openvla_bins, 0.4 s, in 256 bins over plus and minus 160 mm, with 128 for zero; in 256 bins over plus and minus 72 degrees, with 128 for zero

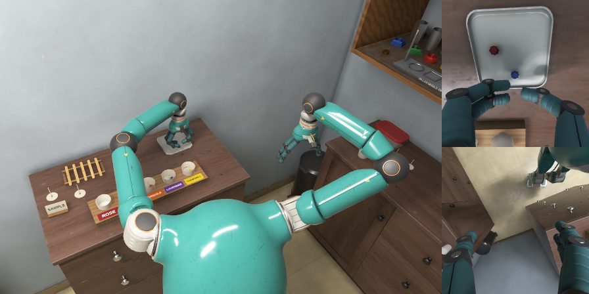R 288 30 1276, -3 72 69, -98 11 -16, 126, tips 0 -75 146, 12 74 147, -12 74 147. L -181 -12 1550, -4 73 68, 90 -27 34, 15, tips 0 17 129, 12 -15 130, -12 -15 130. Base. Camera 1099, 4 -72 -69

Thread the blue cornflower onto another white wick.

128 128 128 128 128 128 255 128 128 128 128 128 128 128 128 128 128 128 129 128 127 128 30 128 128 128 128 128 128 128 128 128 128 128 128
